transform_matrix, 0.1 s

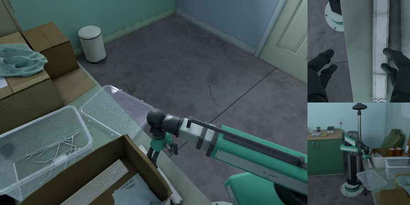R 321 423 49, -24 -11 -96, -41 91 -1, 99, tips 18 -58 147, 18 57 147, -18 57 147, -18 -57 147. Camera -62 550 931, 62 -13 -77, -20 -98 0
matrix: -0.880 -0.407 -0.244 0.321 -0.391 0.913 -0.114 0.423 0.269 -0.005 -0.963 0.049; gripper: 0.099; thumb: 0.018 -0.058 0.147; index: 0.018 0.057 0.147; middle: -0.018 0.057 0.147; ring: -0.018 -0.057 0.147

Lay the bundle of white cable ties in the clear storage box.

matrix: -0.894 -0.407 -0.186 0.311 -0.399 0.913 -0.079 0.429 0.202 0.003 -0.979 0.045; gripper: 0.100; index: 0.018 0.058 0.147; middle: -0.018 0.058 0.147; ring: -0.018 -0.058 0.147
